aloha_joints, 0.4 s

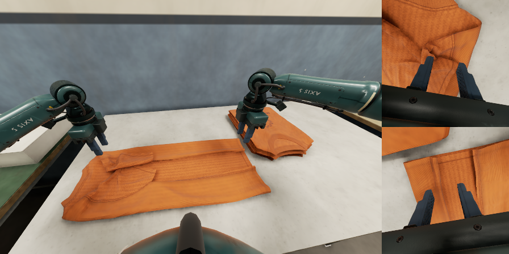R joints 103 43 -99 96 -81 89 -47, 484 -204 923, 0 0 -100, -99 -15 0, 40. L joints 66 61 -55 104 -98 107 137, 442 330 903, 0 0 -100, 99 14 0, 40. Torso joints 311. Base. Head 0 38. Camera 116 0 1252, 79 0 -61, 0 -100 0
[1.152, 1.070, -0.953, 1.821, -1.709, 1.860, 2.383, 0.36, 1.793, 0.758, -1.732, 1.678, -1.409, 1.547, -0.819, 0.37, 0.311, 0.000, 0.000, 0.000, -0.002, 0.662]

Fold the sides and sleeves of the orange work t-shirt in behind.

[1.150, 0.955, -0.993, 1.733, -1.784, 1.827, 2.393, 0.39, 1.793, 0.758, -1.732, 1.678, -1.409, 1.547, -0.819, 0.37, 0.311, 0.000, 0.000, 0.000, -0.002, 0.661]
